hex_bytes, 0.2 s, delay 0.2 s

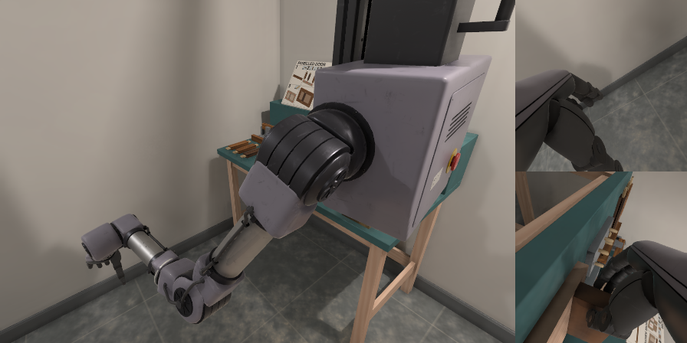R 127 618 1160, 77 34 53, -57 0 82, 29, tips 15 27 123, 23 70 125, 5 72 125, -13 73 122, -34 73 109. L -475 640 579, 0 100 0, 70 0 -72, 96, tips 15 12 123, 26 -105 124, 5 -106 125, -16 -106 122, -40 -102 103. Base. Camera 669, -2 47 88, 100 4 0

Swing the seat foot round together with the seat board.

8018018338008008009C5800800800800800800800800800800800800800800800800800800800800800000800800800800800800800800800800800800800800800800800800
